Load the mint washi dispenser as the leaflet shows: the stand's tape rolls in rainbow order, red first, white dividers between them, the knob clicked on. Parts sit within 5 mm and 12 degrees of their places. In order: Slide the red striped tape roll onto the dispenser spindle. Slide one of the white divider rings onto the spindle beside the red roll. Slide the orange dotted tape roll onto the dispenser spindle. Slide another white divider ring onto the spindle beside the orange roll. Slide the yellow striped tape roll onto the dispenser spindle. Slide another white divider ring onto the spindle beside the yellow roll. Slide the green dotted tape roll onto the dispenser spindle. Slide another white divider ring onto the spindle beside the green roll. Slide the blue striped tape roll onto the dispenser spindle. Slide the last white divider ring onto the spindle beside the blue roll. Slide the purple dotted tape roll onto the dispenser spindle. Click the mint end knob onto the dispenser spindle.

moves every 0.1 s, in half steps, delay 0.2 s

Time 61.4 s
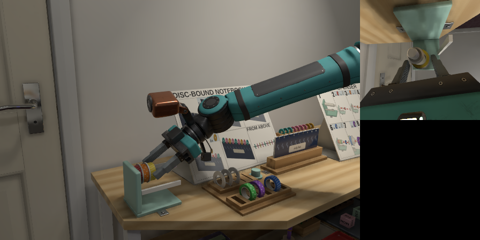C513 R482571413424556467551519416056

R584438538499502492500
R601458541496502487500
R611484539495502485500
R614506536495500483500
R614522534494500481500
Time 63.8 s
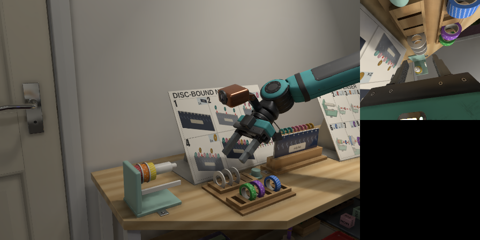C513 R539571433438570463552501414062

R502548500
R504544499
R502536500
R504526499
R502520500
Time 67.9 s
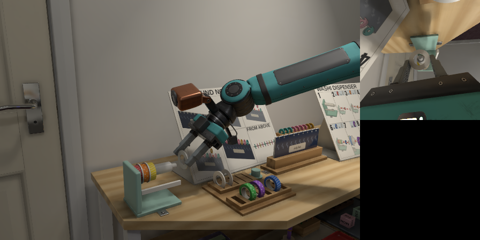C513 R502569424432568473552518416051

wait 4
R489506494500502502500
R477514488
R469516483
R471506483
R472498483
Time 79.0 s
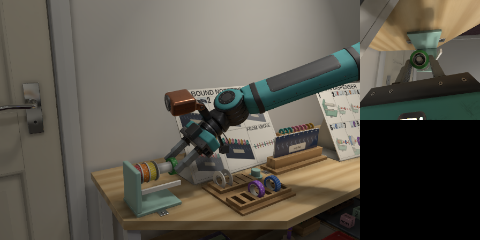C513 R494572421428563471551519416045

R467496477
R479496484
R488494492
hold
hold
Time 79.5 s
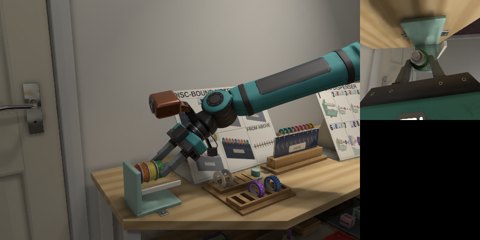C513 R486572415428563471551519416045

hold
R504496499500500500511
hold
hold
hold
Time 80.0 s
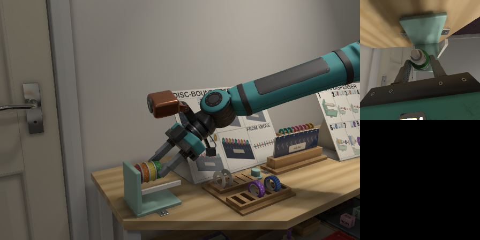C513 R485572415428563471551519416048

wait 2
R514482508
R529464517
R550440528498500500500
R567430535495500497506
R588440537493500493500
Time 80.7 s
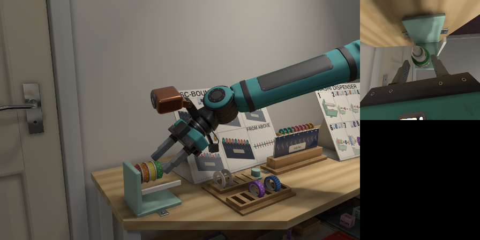C513 R488568417428563471551519416056

R604460536490502492500
R613492530488502490500
R614518526486500490500
R608536523486500490500
R597542521488500490500
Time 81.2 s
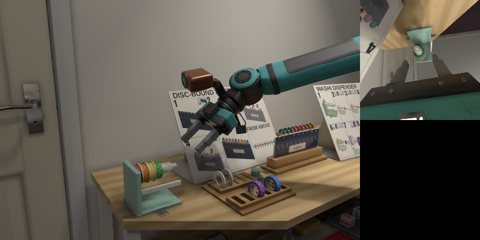C513 R510560425431564466551510414062

R580536516492500491500
R561530511
R542520509
R528514507500500498500
R519506503
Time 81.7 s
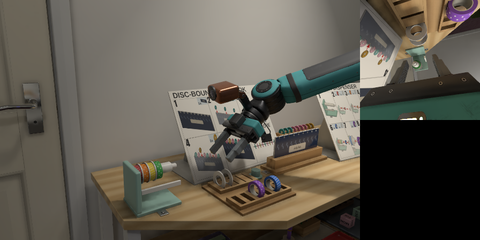C513 R530568429435565462551501414062

R512502500
hold
R504500501
hold
hold
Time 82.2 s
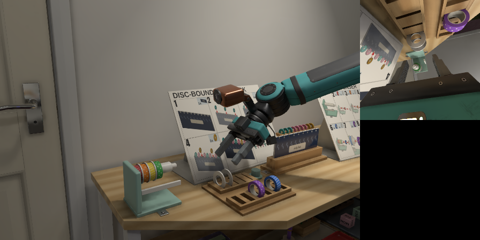C513 R533570430435566462551500414062

R504496499
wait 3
R502512498
R504528497
R504544497498498500500
R504546499
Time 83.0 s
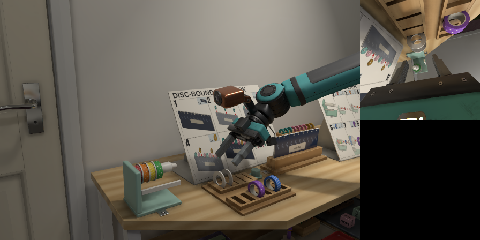C513 R533572430435566461551500414062

R504542499
R504536499
R502526500
R502520500
R502510500
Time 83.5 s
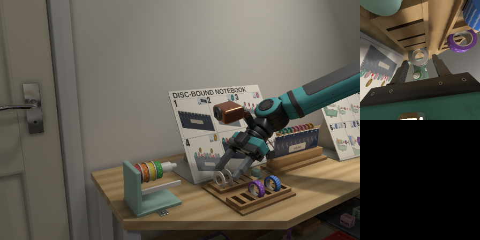C513 R533582429436565460552499415062

hold
hold
R502496500500500502497
hold
R502496500500500500497
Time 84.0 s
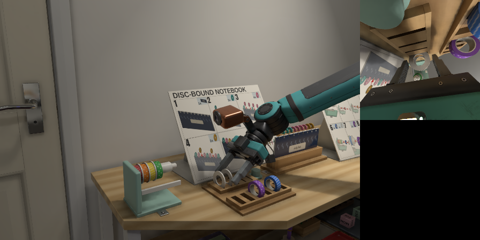C513 R533585429436565460552499415060

hold
R502496500500500500497
hold
R504498499500500500497
hold
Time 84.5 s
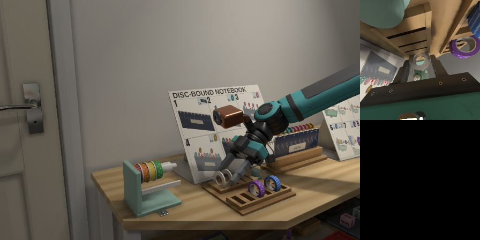C513 R533585429435565460552500415053

R502496500500500500497
hold
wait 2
R504476499
R502450500
R494418501502500502500
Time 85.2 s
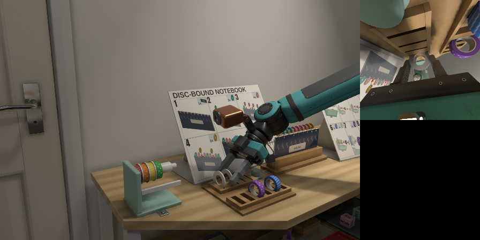C513 R533585429436565460552499415050

R480402502507500505500
R445412502512500508500
R415436501516500511500
R394476497518500511500
R394506489516502511500
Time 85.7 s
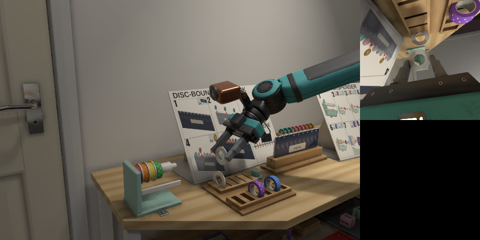C513 R527566430433565464552506415050

R411518480514502510500
R435518477510500508500
R460510479
R475506484
R486502488
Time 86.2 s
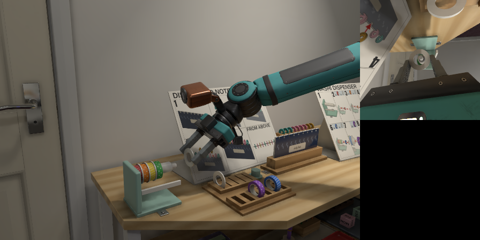C513 R505568427429565472551519416050

R493502493
R497500496
hold
R500496500
hold
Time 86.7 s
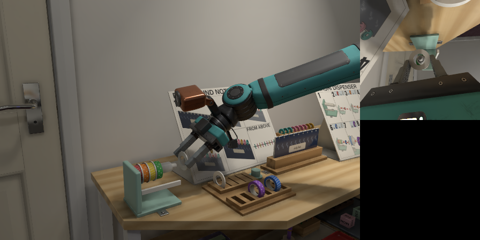C513 R502570424429564472551519416050

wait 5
R490504492
R477510486
R468512481
R470504481
R472498481
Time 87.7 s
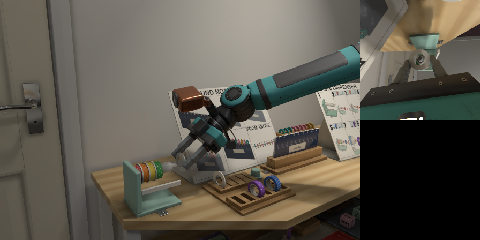C513 R500570424429564472551519416050

R472496479
R467496477
R465496476
R468496479
R474496482
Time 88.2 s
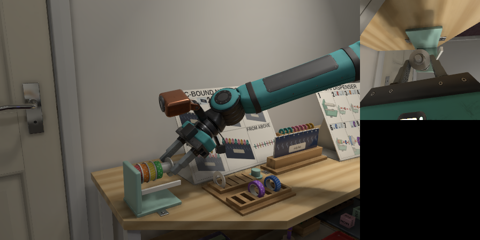C513 R492572419429564472551519416050

R488494490
hold
hold
R502498502500500500512
R502498500
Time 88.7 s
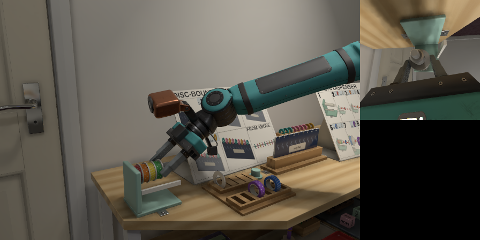C513 R486572415429564472551519416050

hold
hold
hold
hold
R516478509
R531460517
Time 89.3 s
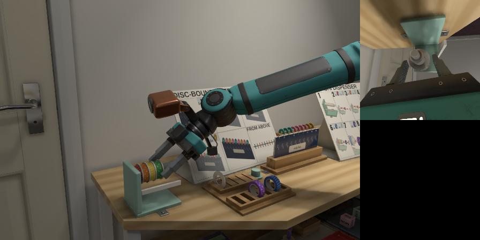C513 R486572415429564472551519416062

R556436529498500500500
R575428531496500501500
R597438529494500501500
R613460520492500499497
R622484511489500498500
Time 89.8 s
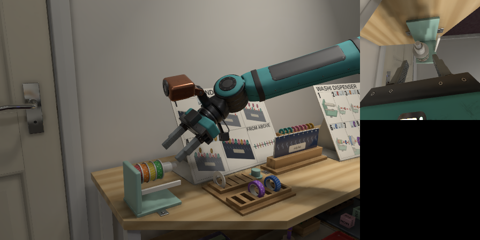C513 R497561421429563471551518416062

R627502504487498498497
R628514499487498498500
R628520499487500498500
R626524500487500498500
R624528500487500498500
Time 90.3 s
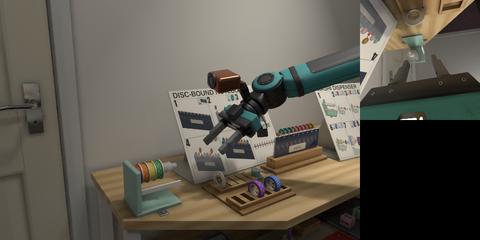C513 R526560422429560464551510415057

R620530501489500498500
R614532500489498498500
R595528499
R575524499496500499500
R553514499498500498500
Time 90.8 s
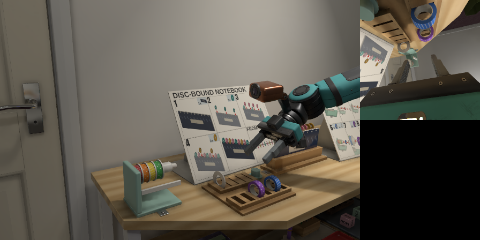C513 R552566422429557459551502414057

R536508500
R522504500
R514502499
R508500501
R506500501
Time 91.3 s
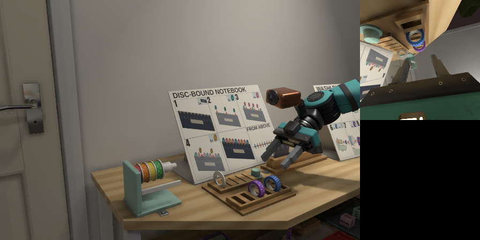C513 R564570422429557458551500414057

hold
hold
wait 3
R502512498
R500528498
R500546498
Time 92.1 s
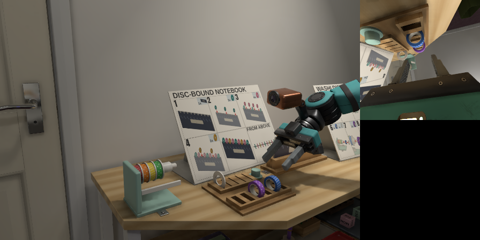C513 R565571422430557458551500414057

R500550500
R502546500
R502536500
R502526500
R502520500
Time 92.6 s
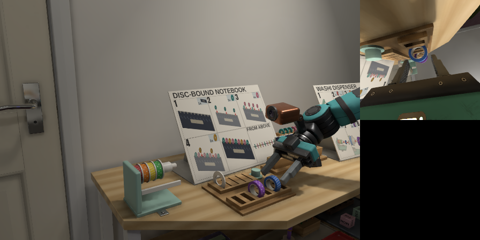C513 R564582422430557458552500414057

hold
R504504499
hold
R502498500500500500497
R502496500
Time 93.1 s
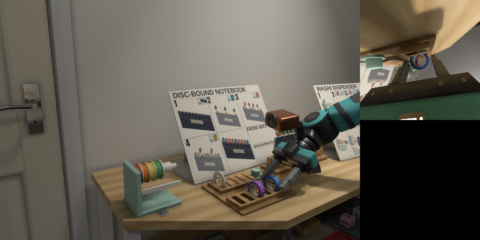C513 R564586422430557458551500414057

R502496500500500500497
hold
R502496500500500500497
hold
R502498500500500500497
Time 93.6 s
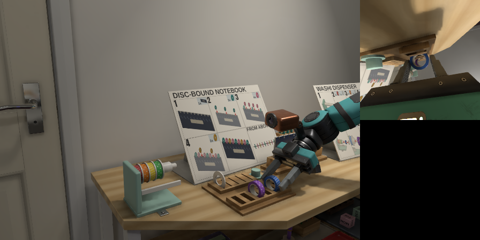C513 R564586422430557458551500414048

hold
R502498500500500500497
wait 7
R502478500
R500454500
R493424497502500502500
R479408494
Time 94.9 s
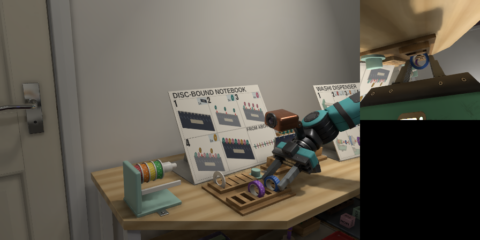C513 R564585422430557458551499414045

R449412487505500503500
R420428482507500505500
R397450482509500506500
R390464485509500506500
R387478502510500508500
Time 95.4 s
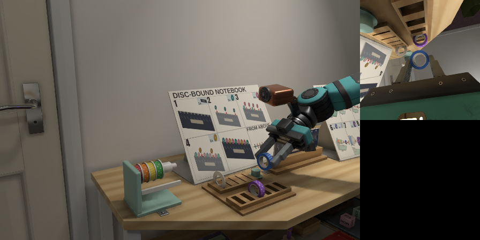C513 R555567420429558459552503414045

R387490518510500508500
R392506542510500508500
R397516551510500508500
R403522546509500506500
R410524529507500507500
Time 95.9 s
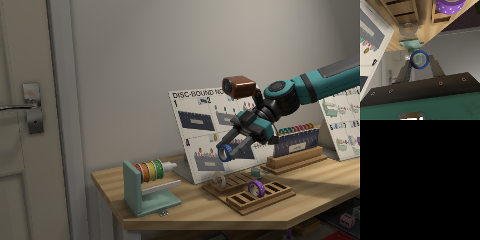C513 R528563422426557464551513415045

R424522508505500505500
R444516492
R463508486502500502500
R479504485
R488502492
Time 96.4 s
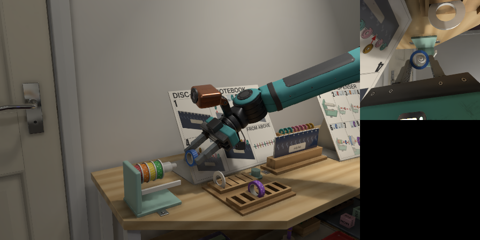C513 R508569428425556467551519416045

R493500495
hold
R500498498
hold
hold
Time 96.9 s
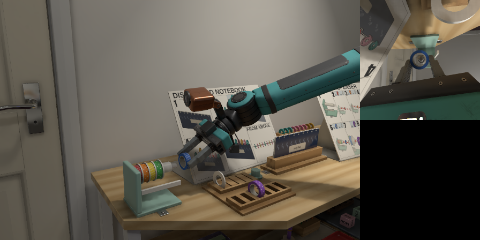C513 R504571426424557467551520416045

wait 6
R488500492
R475504484498502500500
R468506479
R470502479
R472496481
R472494481
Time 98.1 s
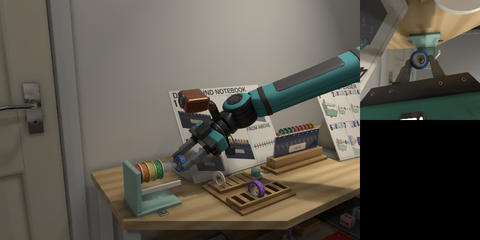C513 R499572424424556467550519416045

R470498479
R467498477
R472496481
R479496485500500502500
R490496492
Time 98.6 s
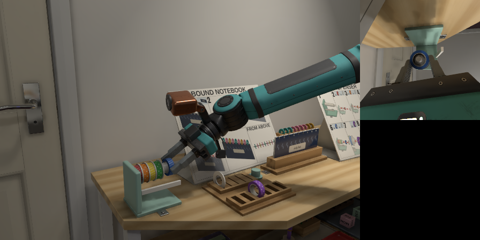C513 R492572419424556467550519416045

R497496496
hold
hold
hold
R502496500500500500511
hold
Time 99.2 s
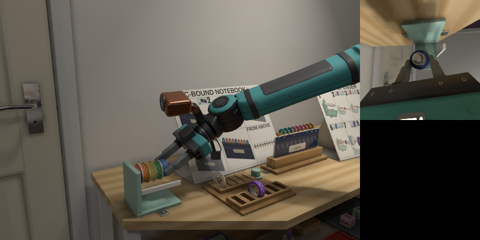C513 R489572417424556467550519416045

hold
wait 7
R516480507
R531460517
R554436529498500498500
R571430534495500495506
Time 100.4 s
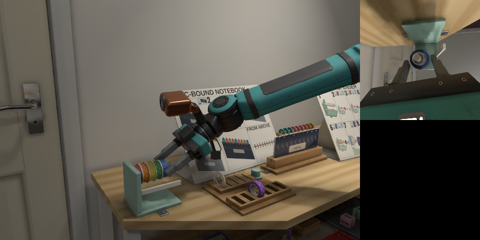C513 R489571417424556467550519416056

R591446532490500492500
R606476526486500488500
R609512517483500487500
R601536510483500487500
R582546505488500490500
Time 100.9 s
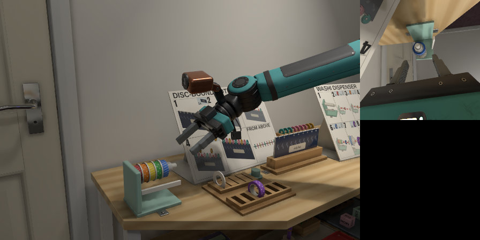C513 R507560424426557464551512415062

R564542503491498494500
R543530502
R529518501
R518508499
R512504500
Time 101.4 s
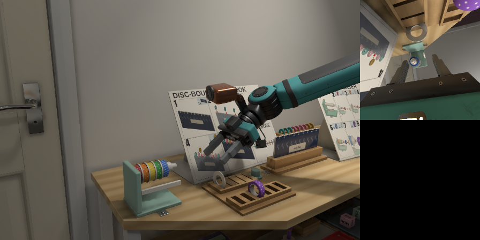C513 R525569426430558458552500415062

hold
R504500501
hold
R504498499
hold
hold
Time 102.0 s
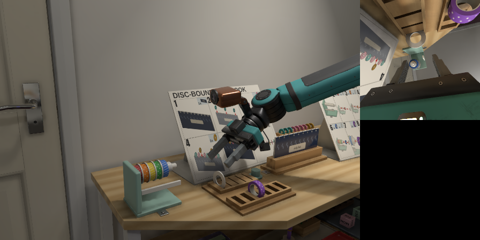C513 R527571426431559458552500415062

hold
R502520500500502500500
R504542499
R504558499
R504554499502500500500
R504546499
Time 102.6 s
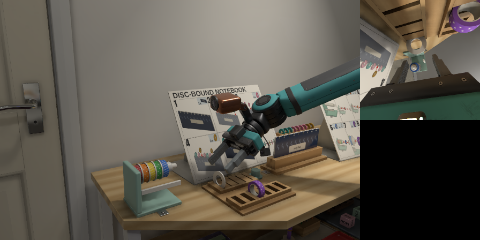C513 R527576426431559458551500414062

R502532500
R502516502
hold
hold
R502496500500500500497
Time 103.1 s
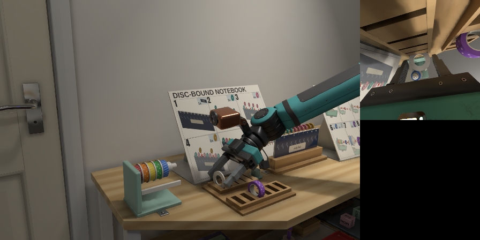C513 R527585426431559459551500414062

hold
R502498500500500500497
hold
R504496499500500500497
hold
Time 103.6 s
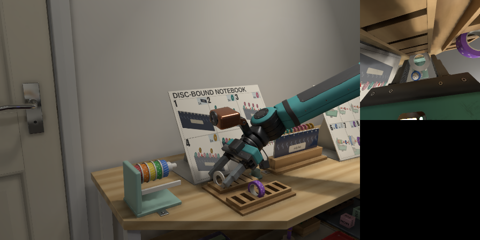C513 R527585426431559459551500414056

R502496500500500500497
hold
R502498500500500500497
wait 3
R502478500
R502454500
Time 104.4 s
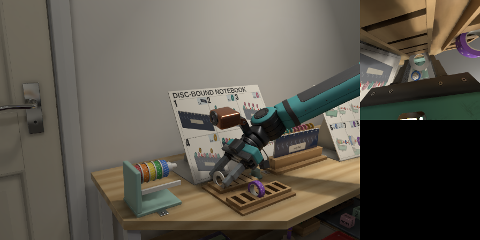C513 R527585426431559459551500414050

R498422500502500502500
R488408502505500503500
R457414512512500508500
R426438517516500511500
R409478512519500513500
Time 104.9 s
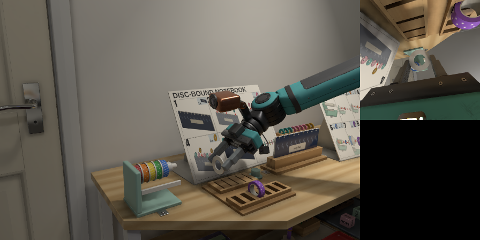C513 R526571426430559460551502414050

R410506498516500511500
R428516487512500510500
R448514481507500507500
R468508481505500503500
R479504487
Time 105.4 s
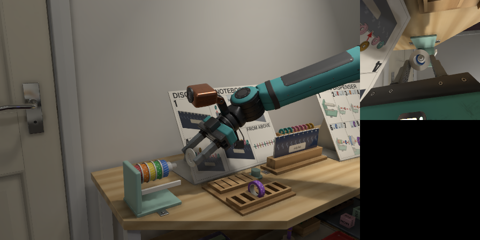C513 R506569427426558467551517416050

R489500494
R495500495
hold
R499498496
hold
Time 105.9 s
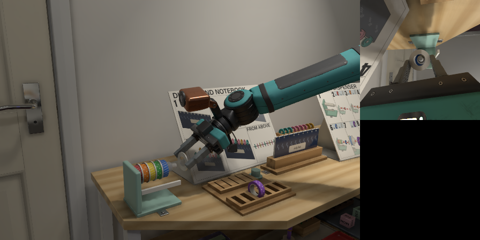C513 R502571425425558468551519416050

hold
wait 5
R488502492
R475506486
R468506481
R470500481500500502500
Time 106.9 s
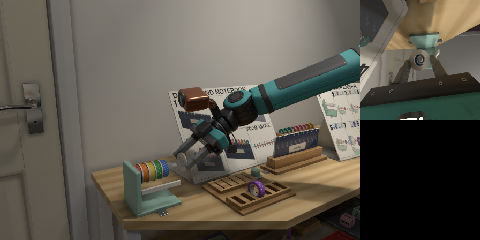C513 R501571424425558468551519416050

R472496481
R472496481
R474496482
R481496485
R490496492
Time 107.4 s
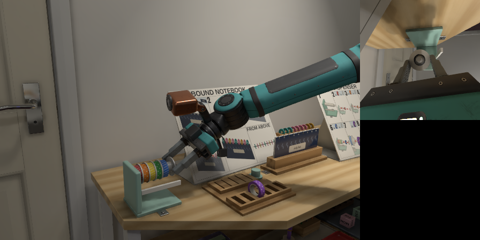C513 R494572420425558468551519416050

R497496496
hold
hold
hold
R502496502500500500512
hold
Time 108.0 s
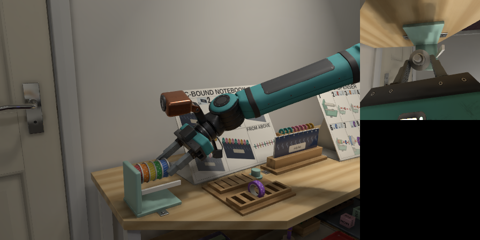C513 R490572418425558468551519416050

R502496500
hold
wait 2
R516480507
R529462517
R554440527498500500500
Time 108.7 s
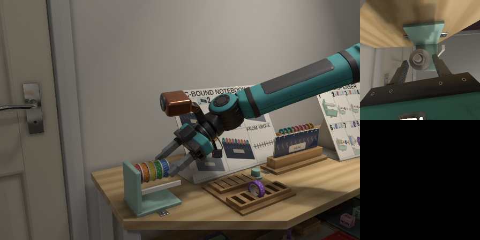C513 R490572418425558468551519416062

R570430528498500498500
R593440520493500497500
R609458507491500496497
R618486491489500496500
R620506480489498494497
